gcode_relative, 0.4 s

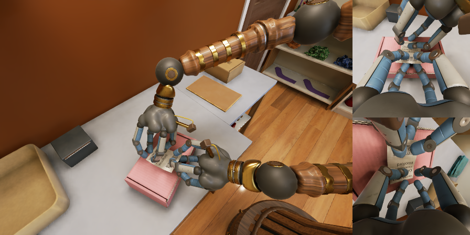R 723 211 107, -13 52 -85, 54 75 38, 30, tips 0 -25 179, 25 0 179, 0 25 178, -25 0 179. L 636 175 111, 86 21 -47, 49 -61 62, 23, tips 0 22 179, 21 0 178, -1 -21 178, -21 0 179. Base. Camera 485 357 623, 42 -48 -77, -76 -64 -1

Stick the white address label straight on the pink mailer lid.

T1 G91 G1 X0.0 Y0.0 Z0.0 A0.0 B0.0 C0.0 S38.8
T2 G91 G1 X-28.4 Y-1.5 Z5.3 A0.0 B0.0 C0.0 S24.2
T2 M100 (middle) 1.4 0.2 0.2
